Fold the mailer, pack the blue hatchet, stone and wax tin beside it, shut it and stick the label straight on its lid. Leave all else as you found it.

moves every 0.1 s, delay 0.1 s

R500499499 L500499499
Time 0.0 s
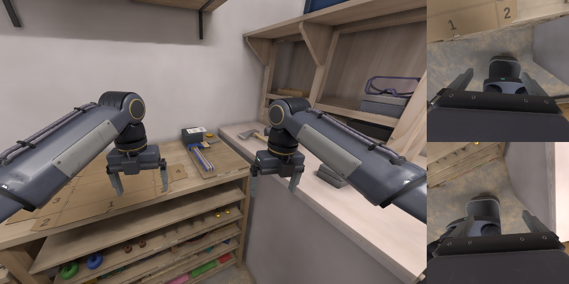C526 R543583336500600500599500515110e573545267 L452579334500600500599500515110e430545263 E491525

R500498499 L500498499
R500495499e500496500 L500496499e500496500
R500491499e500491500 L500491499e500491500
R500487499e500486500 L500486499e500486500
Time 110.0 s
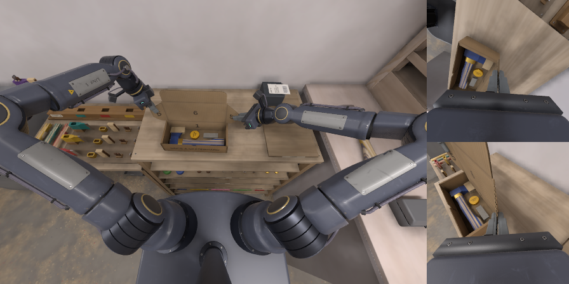C560 R524639362437562547561501579002e612565289 L437636368523597509457501590002e397558292 E501560

R493501493500519500500 L505499492501478500500
R494501495500518500500 L506499493501479500500
R493500496500518500500 L506499494501479500500
R493500496500519500500 L506499494501479500500
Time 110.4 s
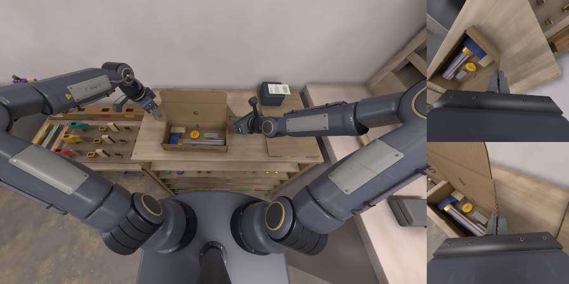C560 R522639359453561564581501559002e589544288 L438636365518597518430500571002e401551286 E501560

R493500496501520500500 L507499493501478500500
R492500496501523500500 L508500493501475500500
R491500496501525500500e457495510 L509500493501472499500
R491500497501526501500 L510500494501471499500
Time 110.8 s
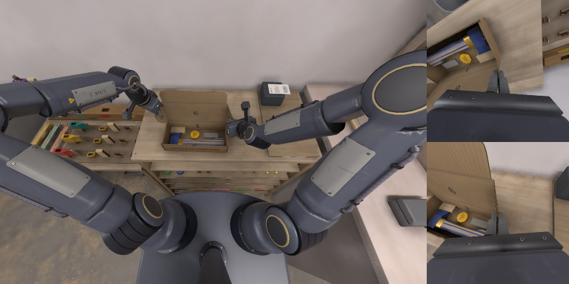C560 R520640358473561575594500535002e569537289 L441636363512596524412499548002e406546283 E501560

R491500498502525501500 L510500495501472499500
R491500498502525501500 L510500496502472499500
R493502497504520501500 L508501495504477499500
R496503495509513500500 L505503493508486499500
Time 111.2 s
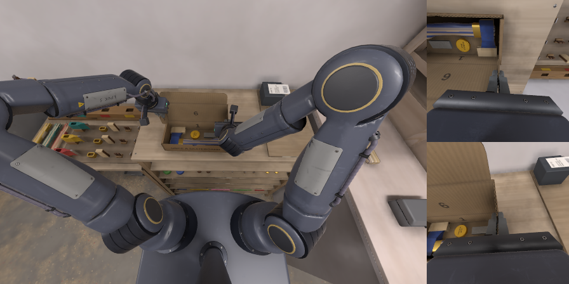C560 R516640357505559581600500494002e552537294 L445636361501595530400500505002e412542283 E501560

R499505493512505500500 L502504491511494499500
R500506493513501499500 L500505490513498499500
R500506493514501499500 L500506490514499499500
R500506493514501499500 L499506491514499500500
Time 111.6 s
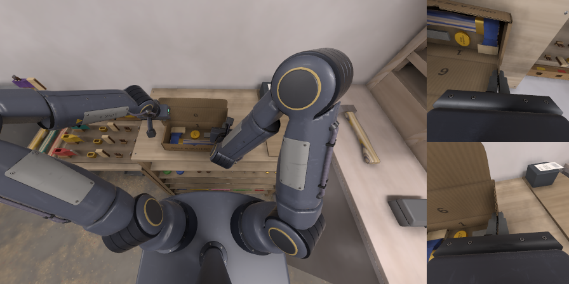C560 R515642354510544589599502487002e539542300 L445638358500589546400501496002e415538277 E501560

R500506494513500499500 L499507491512499500500
R500506494512500499500 L500507491511499499500
R500506495511500499500 L500507492510500499500
R501505495509501499500 L499507493508500500500
